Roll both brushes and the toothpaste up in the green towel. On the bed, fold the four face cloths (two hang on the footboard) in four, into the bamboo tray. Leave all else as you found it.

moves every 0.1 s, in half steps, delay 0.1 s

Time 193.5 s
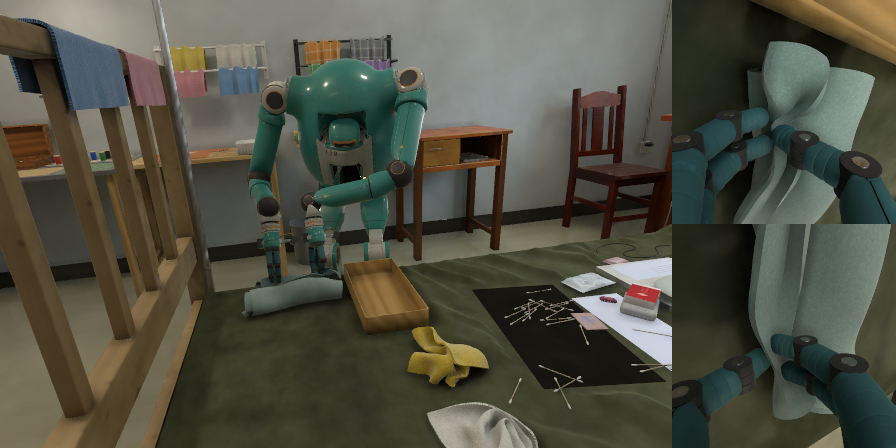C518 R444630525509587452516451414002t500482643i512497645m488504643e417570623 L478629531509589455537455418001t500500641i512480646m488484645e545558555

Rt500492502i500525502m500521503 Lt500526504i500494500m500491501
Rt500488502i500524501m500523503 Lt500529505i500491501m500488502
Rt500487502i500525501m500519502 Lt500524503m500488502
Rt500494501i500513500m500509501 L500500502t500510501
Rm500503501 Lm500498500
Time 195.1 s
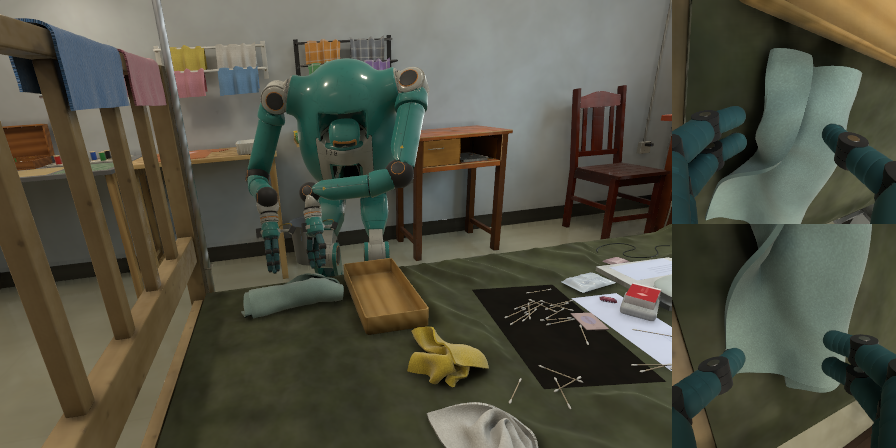C518 R443620530510586449516448416060t500461645i512538646m488538647e414567631 L478620537509589454537455419059t500539646i512463647m488463647e546557554

R503456490483500496500 L519458491496500499500
R503454481483500496500 L524460486
R504454475483500496500 L532460483498500498500
R505456467486500498500 L535462479496500499500
R507460463488500498500 L535466477
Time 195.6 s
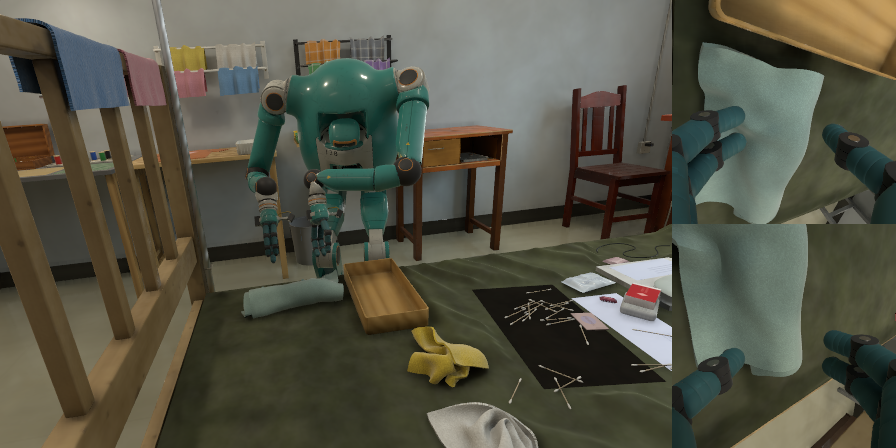C518 R444609526512577438514437424060t500461645i512538646m488538647e413567633 L483610534509588452537453420059t500539646i512462647m488463647e552555550

R507468467490500497500 L529474480
R504480475492500499500 L522482485
R502490486
L504498497
hold
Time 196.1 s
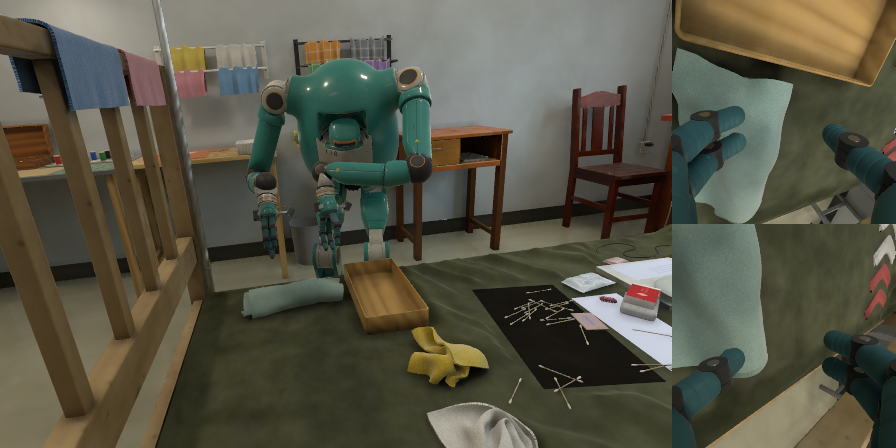C518 R445602518513572432514430430060t500461645i512538646m488538647e414568629 L490604530509587451537452421059t500539646i512462647m488463647e558553546

R500500502
Rt500496500i500504500m500504500 Lt500504500i500496500m500496500
R500504498504500499500t500488500i500513500m500513500 L496502499t500512500i500487500m500487500
R499508496508500501500t500480500i500520500m500521500 L493506495504502501500t500520500i500480500m500480500
R499510492513500504500t500478500i500525500m500525499 L491512491509504505500t500525500i500476500m500476500
R498512488519500505500t500474500i500520501m500520500 L490514489513506506500t500524500i500475500m500475500
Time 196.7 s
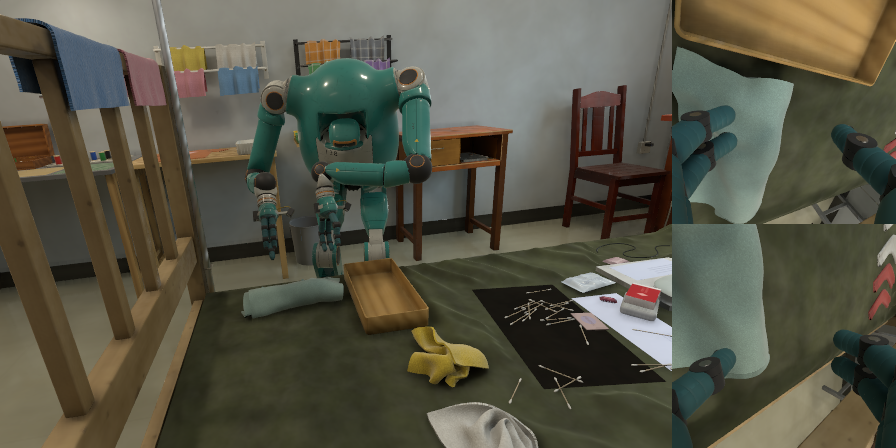C518 R445603518513574434514432428082t500450646i512549647m488549647e414568627 L489604530509587452536452420081t500550646i512452647m488452647e558553546

R498516488521498505500t500483500m500513500 L488516490513506506500i500483499m500483499
R498518488521498505500i500509500m500510500 L486514488513506506500
R498516488521500507500t500498499 L486514488513506506500t500503499
R498516488521500507500 L486514488513506506500
R498516488521500505500 L488516488513506506500
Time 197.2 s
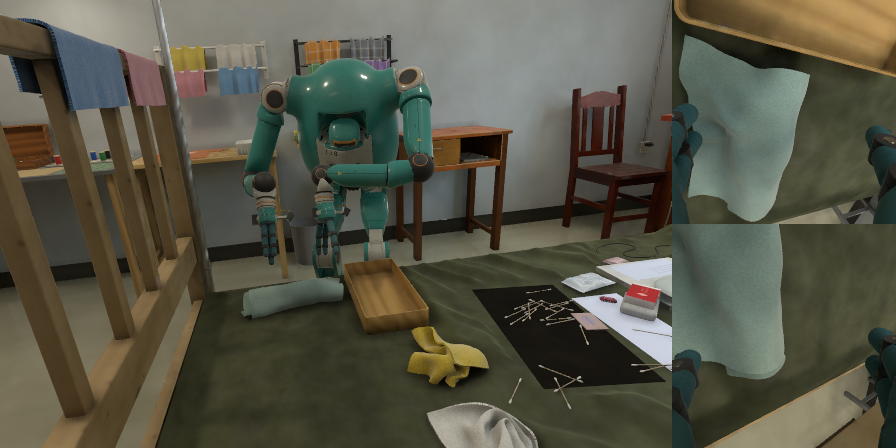C518 R444607515508586450518449416126t500426646i512573647m488574647e414569612 L486609526501593464534466412126t500574646i512427646m488427647e560552545

R498516488521500505500t500499500 L488514488513506508500
R500516488521498505500 L486514488513504508500
R499518490521498505500 L486516488513504506500
R499518490521500505500 L486514488513506506500
R498516488521500505500 L488514490513506506500
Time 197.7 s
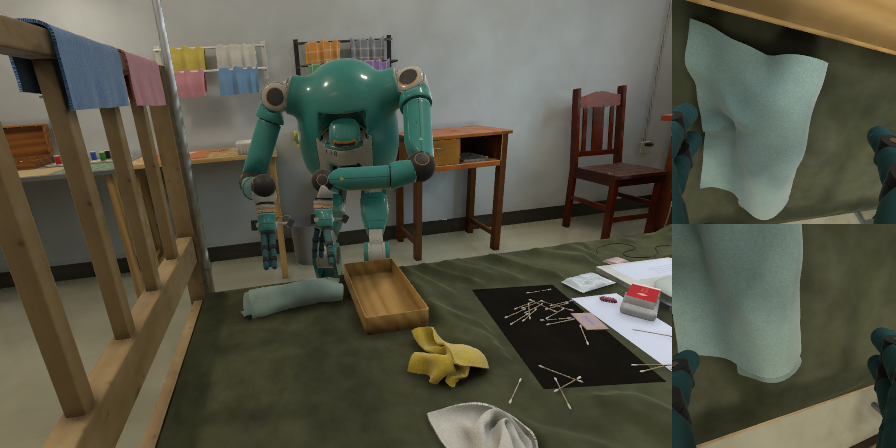C518 R444612513504594466521466409126t500425645i512574647m488574647e415568602 L482613524494597475532478408126t500574645i512427646m488427646e560551544

R500516488521500507500 L488516488513506506500
R500518488521498507500 L486516488513506506500
R498518488521498505500 L486514488513506506500
R498516488521500505500 L488514490513506506500
R499516490519500505500 L488514490511504506500
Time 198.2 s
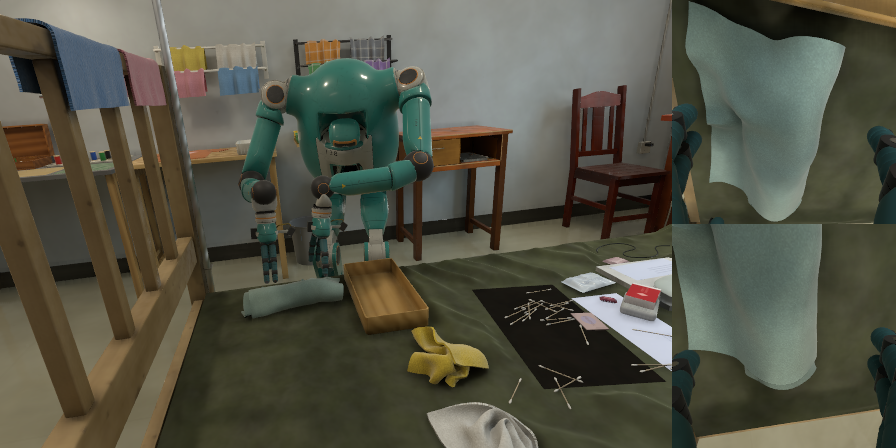C518 R443617510498599487523487404126t500425645i512574647m488574647e419565586 L478617520487599489527492404126t500574645i512427646m488427646e558550543

R501514490517500504500 L490512489509504507500
R499510494512500502500 L493508493507502505500
R499506496508498503500 L495506495507502503500
R500504498 L498504498
hold
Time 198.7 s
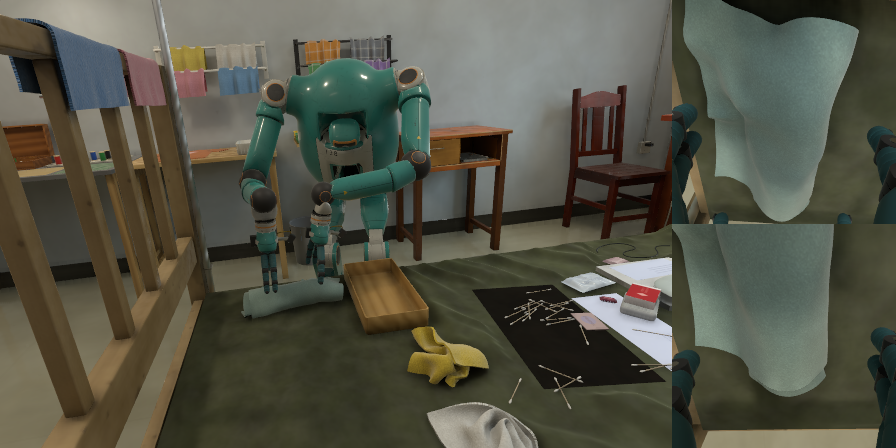C518 R443620508495600499524500403126t500425645i512574647m488574647e421562579 L476620519483598497524501403126t500574645i512427646m488427646e556550543

hold
hold
R500508500 L500508500
R500520500 L500520500
R500534500 L498532502
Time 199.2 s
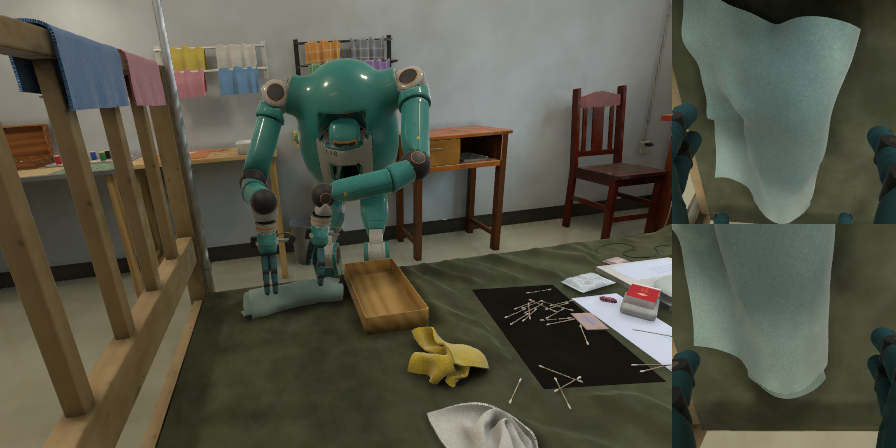C518 R443622508495600499524500403126t500425645i512574647m488574647e422563579 L476622519483598497524501403126t500574645i512427646m488427646e556550544

R500542502 L498540502
R500546502 L498544502
R500548502 L498546502
R500542500 L498542502
R500538500 L500536502
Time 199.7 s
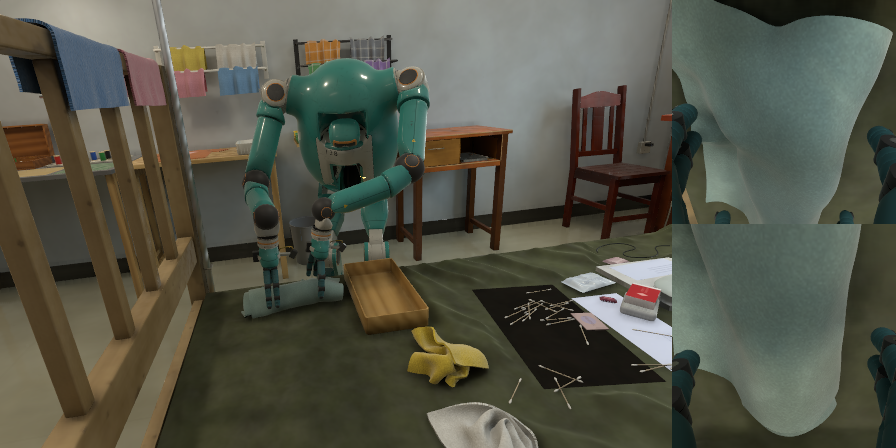C518 R443634509495600499524500403126t500425645i512574647m488574647e425564579 L475634519483598497524501403126t500574645i512427646m488427646e551553547

R500528500 L500528502
R500518500 L500518502
R500510500 L498508502
hold
hold
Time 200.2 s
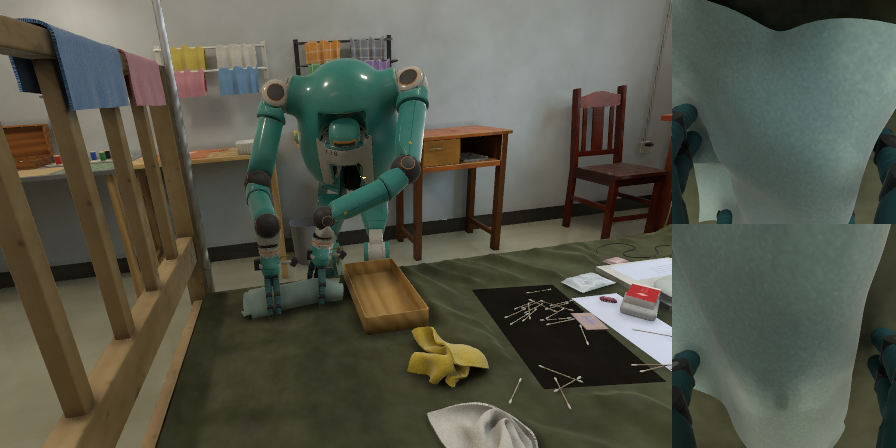C518 R442639509495600499524500403126t500425645i512574647m488574647e426564579 L475638520483598497524501403126t500574645i512427646m488427646e550554549

hold
Rt500509500i500492500m500491500 Lt500491500i500509500m500509500
Rt500512500i500488500m500488500 Lt500487500i500512500m500512500
Rt500511499i500489499m500489499 Lt500488500i500512500m500512500
Rt500509499i500490499m500490499 Lt500491500i500511500m500511500
Rt500507500i500489500m500489500 Lt500494500i500512500m500511500
Rt500506500i500488500m500488500 Lt500494500i500512500m500511500
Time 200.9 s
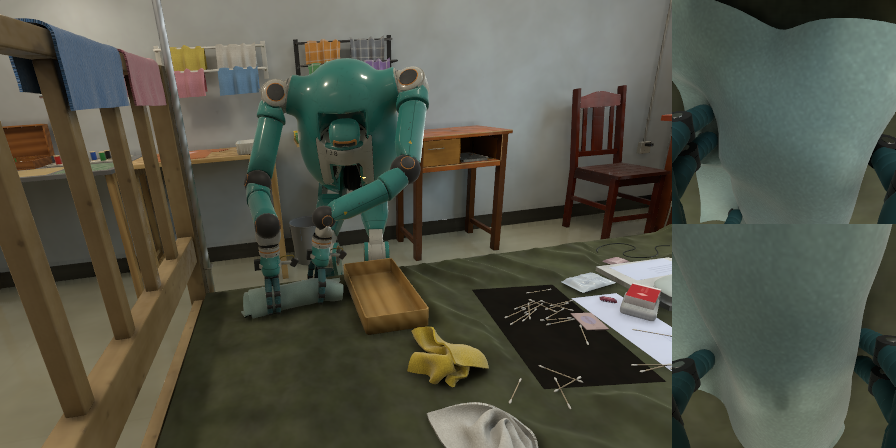C518 R443639509495600499524500403102t500439645i512558647m488559647e426564579 L475638520483598497524501403100t500560646i512442647m488443647e550554549

Rt500506500i500488500m500488500 Lt500494500i500512500m500511500
Rt500507500i500488500m500488500 Lt500493500i500505500m500505500
Rt500508500i500495500m500495500 Lt500492500i500505500m500505500
Rt500508500i500495500m500495500 Lt500491500m500504500
Rt500509500m500495500 Lt500501500i500502500m500502500
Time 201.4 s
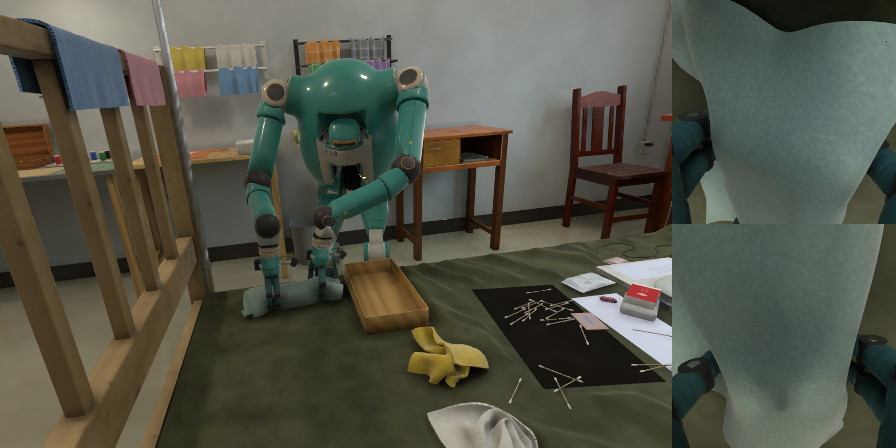C518 R443639508495600499524500403079t500448645i512544647m488546647e426564579 L475638520483598497524501403081t500552646i512454647m488454647e550554549

Rt500499500i500498500m500498500 Lt500497500i500506500m500505500
Rt500502500i500494500m500494500 Lt500493500i500509499m500509499
Rt500506500i500491499m500491499 Lt500491500i500509499m500509499
Rt500508500i500491499m500490499 Lt500491500i500508500m500509500
Rt500508499i500491499m500491499 Lt500491500i500507500m500508500
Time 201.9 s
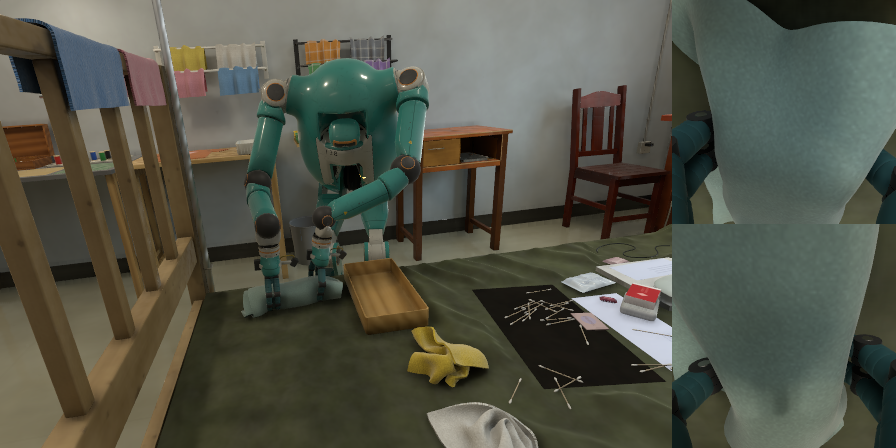C518 R443639508495600499524500403065t500456646i512538646m488539646e426564579 L475638520483598497524501403069t500547646i512462646m488460646e550554549

Rt500507500i500492500m500493500 Lt500494500i500505500
Rt500504500i500494500 Lt500495500i500503500m500506500
Rm500496500 Lt500497500
Rt500502500i500497500m500496500 Li500501500m500505500
Rm500497500 Lt500498500m500504500
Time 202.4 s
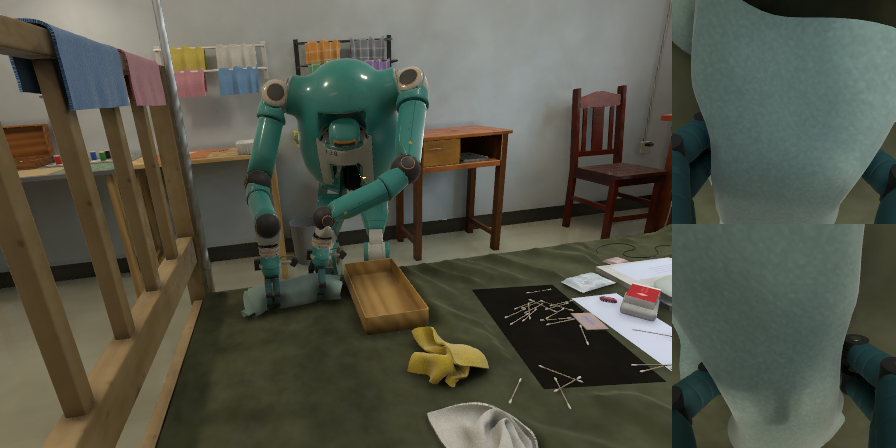C518 R443639509495600499524500403054t500461645i512531646m488533646e426564579 L475638520483598497524501403066t500546646i512465646m488461647e550554549

Rt500501500i500498500m500498500 Lt500498500i500500501
hold
R500498500 L500498498t500498500m500504500
R500494500t500501500 L502494498
R500490500 L502490498t500498500i500500499
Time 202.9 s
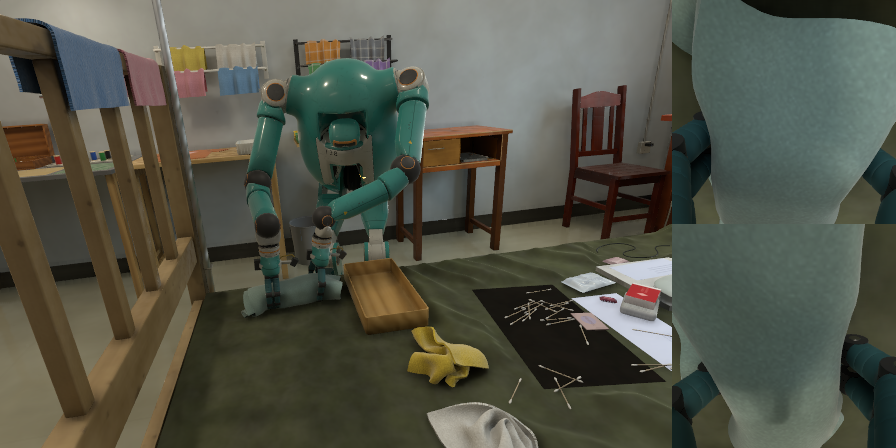C518 R443638509495600499524500403054t500460646i512531646m488532646e426564579 L475637519483598497524501403067t500547646i512464647m488460647e550553548

R500484500i500499500m500499500 L501484496
R498480500 L499480496
R500480498 L501478496m500504500
R500480498 L501480494
R500480498 L501482494
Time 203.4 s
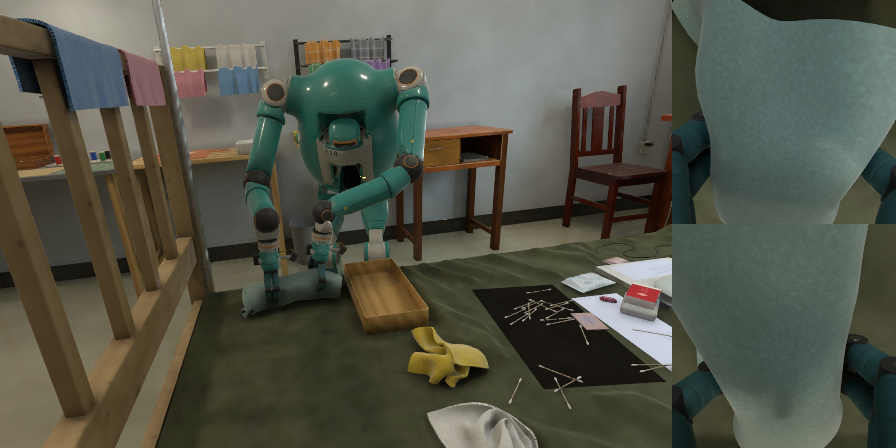C518 R443634508495600499524500403053t500461646i512531647m488532646e425564579 L475633519483598497524501403068t500547646i512464646m488460647e551553547

R500486500 L499486496
R500490500 L500490498
R500494500 L500494498
hold
hold
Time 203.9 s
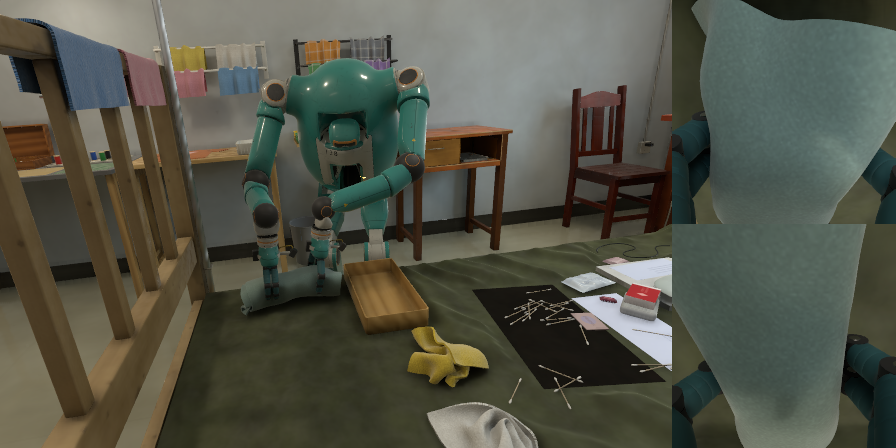C518 R443631508495600499524500403053t500461646i512531647m488532646e424563579 L475630518483598497524501403068t500547646i512464646m488460647e552552546

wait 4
R500496498496500501500 L501496496496498499500
R499492494494500499500 L501492492492498499500
R501488492488500498500 L502488488488500498500
R500484488483500496500 L504486483485500496500
R500484486481500497500 L503484481483498496500
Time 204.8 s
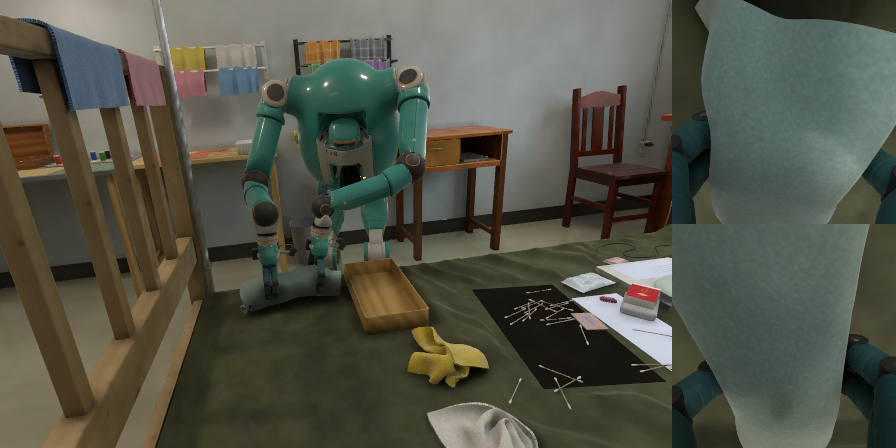C518 R443629507496600492524493403054t500461646i512531647m488532646e422564582 L476628516484598490524494403068t500547646i512464646m488460647e553551545

R500484486481500497500 L501482482481498497500
R500482486483500496500 L502484484481500497500
R500482486483500496500 L502484484483500496500t500498500
R500484486483500496500 L502484484483500496500
R501486490486500498500 L500486484486498498500
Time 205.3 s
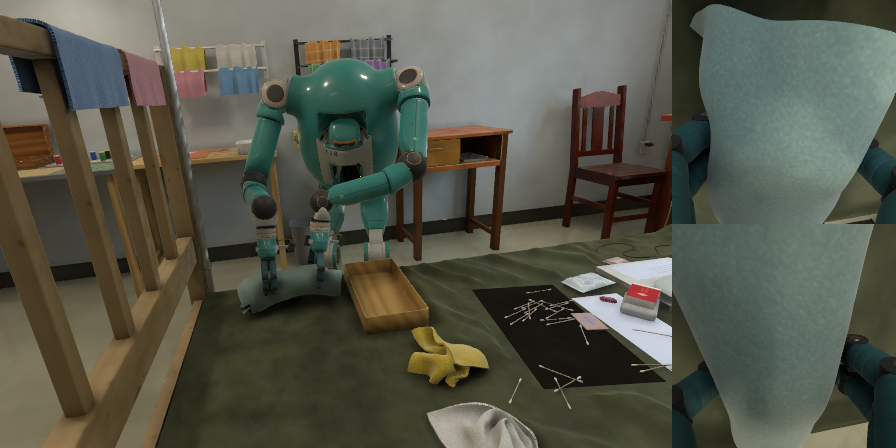C518 R443625502499597476523477406054t500461646i512531647m488532646e420566587 L476624510488596474524477405068t500547646i512464646m488459647e554550544

R501490494488500500500 L500490488488500500500
R501492494492500499500 L501492492492500499500
hold
hold
hold
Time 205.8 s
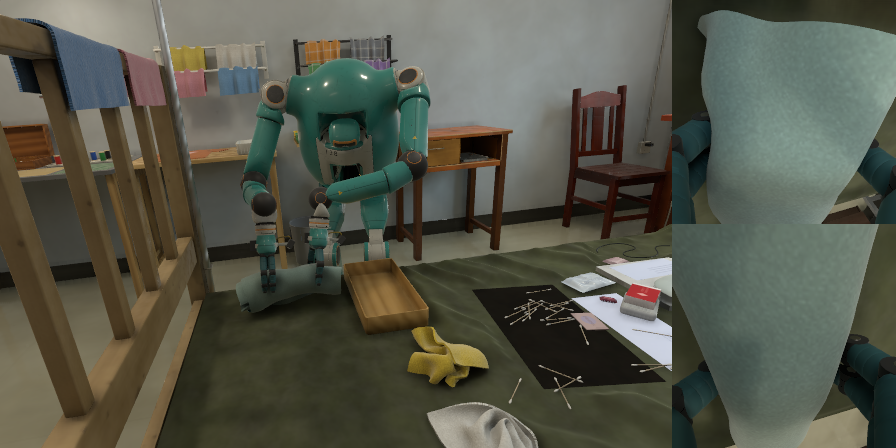C518 R443623500500595469523470408054t500461646i512532647m488532646e420566589 L477622508489594467523470408068t500547646i512464646m488459647e554550544

hold
hold
hold
R499504504 L498504502
R497508507 L497510507
R494514511 L496514511
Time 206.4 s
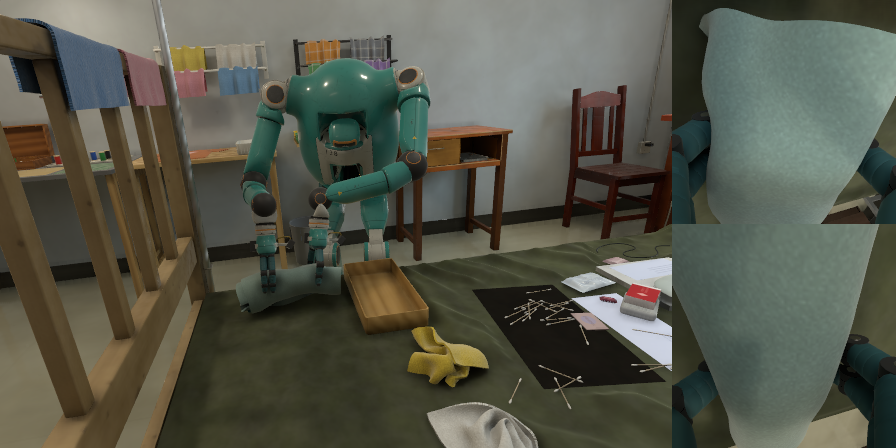C518 R443623501500595469523470408054t500461646i512532647m488532646e419566589 L476623508489594467523470407068t500547646i512464646m488459647e554550544

R492518515 L494518513
R492518517 L492518515
R492518517 L492518517
R495516519 L495516519
R495514521502500500500 L495516521502500502500
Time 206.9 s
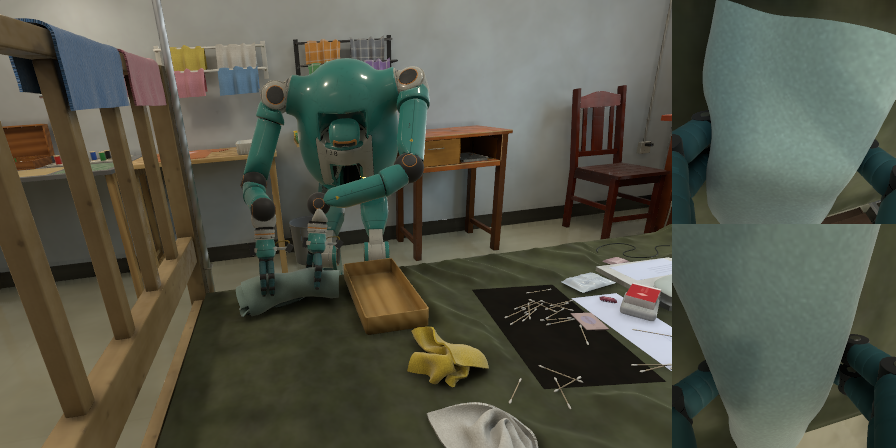C518 R441629505500595469523470408054t500461646i512532647m488532646e418567594 L474628513489594467523470407068t500547646i512464646m488459647e551552547

R495514523504500501500 L495514521504500501500
R495514523506500501500 L495512523504500501500
R495512523 L495512523504498501500
R496512525504500501500 L495512523506498501500
R496514525508500501500 L497512523508500501500
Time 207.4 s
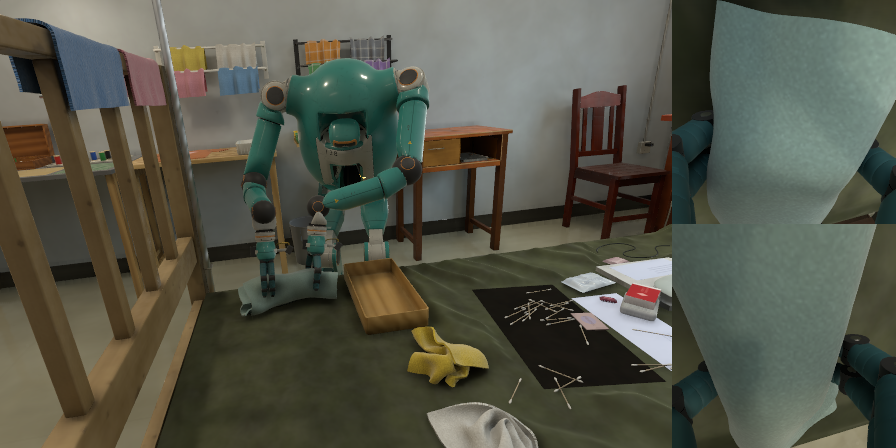C518 R440632511500596472523473406054t500461646i512532647m488532646e418568598 L473632519488595471524474406068t500547646i512464646m488459647e551555550

R495514523512500502500 L497512521510500503500
R495516521514500502500 L495514519512500502500
R497514521514500502500 L495514521514500502500
R497514521512500502500 L497512519512498502500
R497514519512500502500 L498510516510498503500
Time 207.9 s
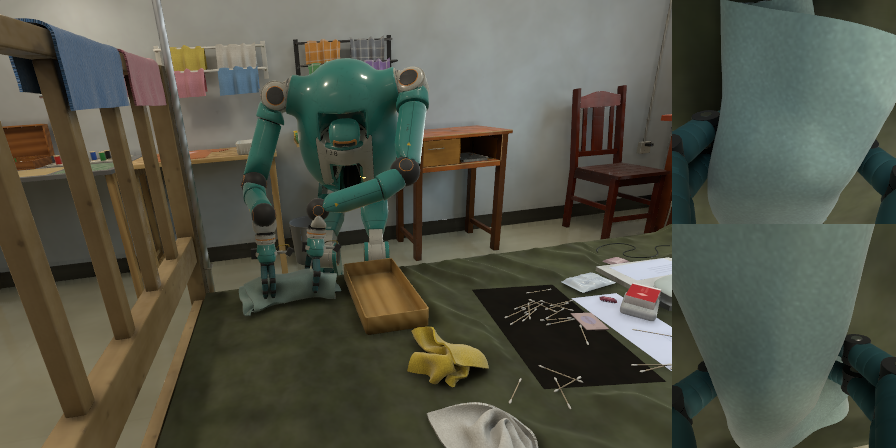C518 R439635517498598483524484404056t500460646i512533647m488535646e418568597 L472635525486597481524485404068t500547646i512464646m488459647e550556551

R496514517510500503500 L500508514508500503500
R496514515508500503500 L499506508506500501500
R496514513508500501500 L499504504
Lm500503499
hold
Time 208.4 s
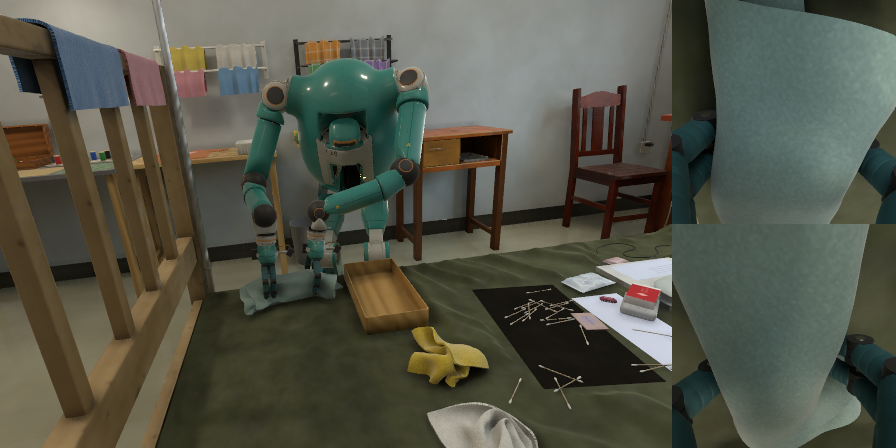C518 R439636518497599486524487404059t500461646i512536647m488539646e418568596 L472636527485598486524490404068t500547645i512464646m488461647e549556552

hold
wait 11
R496512511506502501500t500499500m500493501 Lt500498500
R497512508t500494501i500503501m500500502 Lt500503501i500493501m500496501
R497510507t500482501i500518501m500515502 Lt500512501i500480501m500484501
R497508505t500476500i500528500m500524501 L500498500t500519500i500474500m500476500
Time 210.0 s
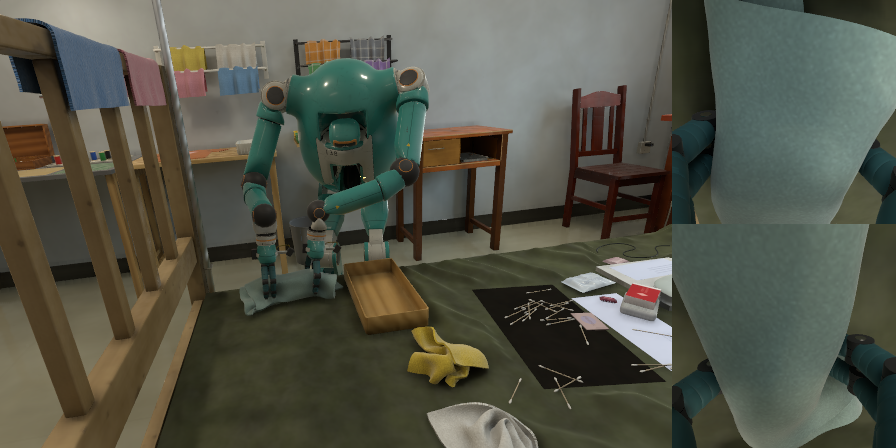C518 R439636518497599487524488404065t500457646i512538648m488541647e418568597 L472636527485598486524490404073t500550646i512460647m488458647e549556552

R496504501i500527498m500524499 L500498498t500516499i500478499m500478499
R497500496t500487499i500520497m500519498 Lt500510499m500487499
R501496494t500494499i500508498m500512497 L502498498m500495499
R501494496i500500499m500503499 Lt500501500
R501494496i500497500m500497500 L500498500t500499500
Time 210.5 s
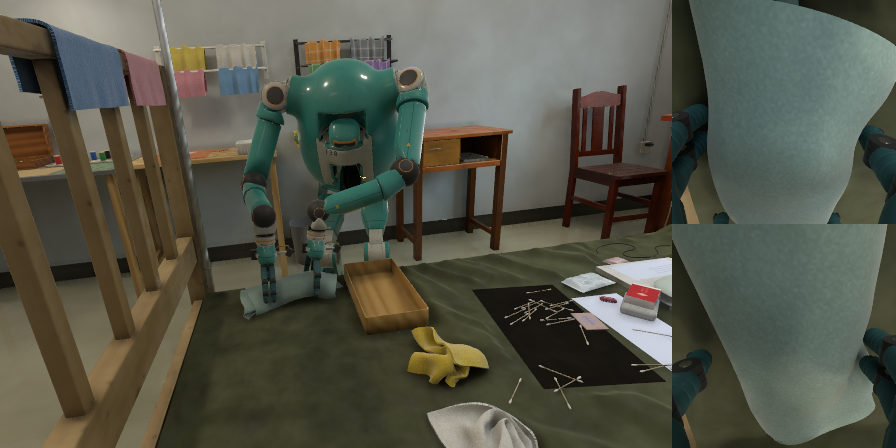C518 R438636519497599489524490403118t500434646i512568646m488569646e418568596 L472636527485598486524490404115t500568646i512436647m488435647e550556552

R501494496t500500499m500495501 L500498500
R501494496t500501500 L500498498
R502494498 L500498498
R500496498
hold
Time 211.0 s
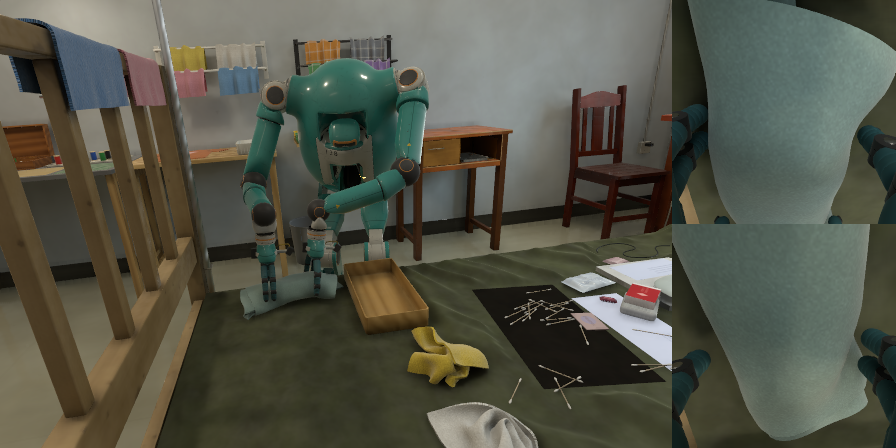C518 R439634518497599489524490403115t500434645i512566646m488566646e418567595 L472635526485598486524490404115t500567646i512435647m488434647e550556551

hold
R500500500
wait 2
R500488500498500500500 L500488500
R500474500496500501500 L500474500
R498460502494500499500 L500456500498500500500
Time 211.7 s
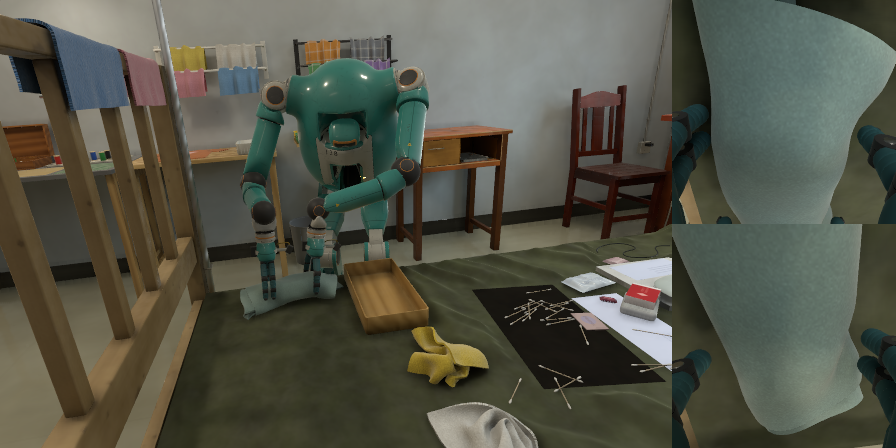C518 R439631518497599487524488404115t500434645i512566646m488566646e417567595 L472633526485598486524490404115t500567646i512435647m488434647e551555550

R500448502492500497500 L500446500496500499500
R500444500490500497500 L500442500493500497500
R500444500487500496500 L502444500492498497500
R500448498481502493500 L508450499489494494500
R499448494475502492500 L518454497487490492500
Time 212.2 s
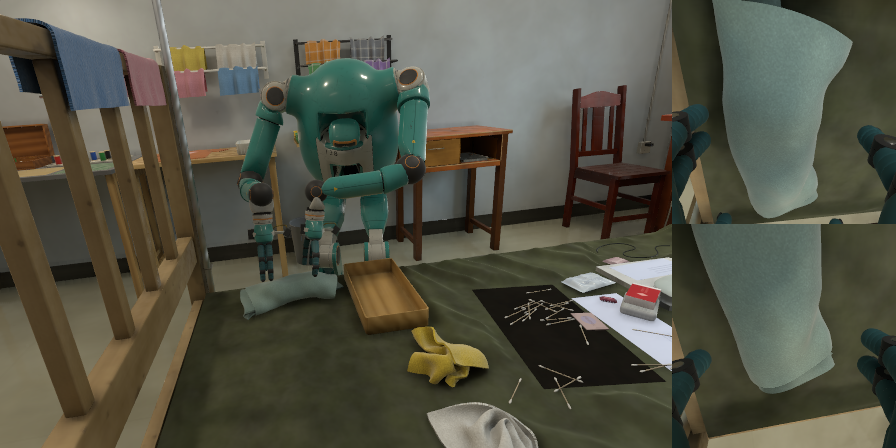C518 R439618517500597478523478405115t500434645i512566646m488566646e414567599 L472619526487597480525484405115t500567646i512435647m488434647e553553547

R501450490472502490500 L529454494484488490500
R502452486472502490500 L539458490484490490500
R502458484475502492500 L543464490485490492500
R501462482476502491500 L543470490487492492500
R502472486483502492500 L535478491491494493500
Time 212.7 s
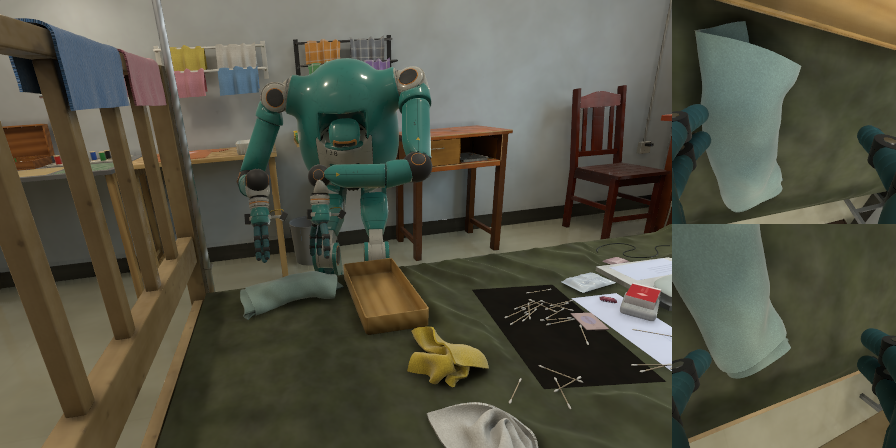C518 R439604513508588453517452414115t500434645i512566646m488566646e411567610 L483607524498594465533467411115t500567646i512435647m488434647e559551544

R503482490489500496500 L523486493493496495500
R501492494494500499500 L514494496
R500498498
hold
hold
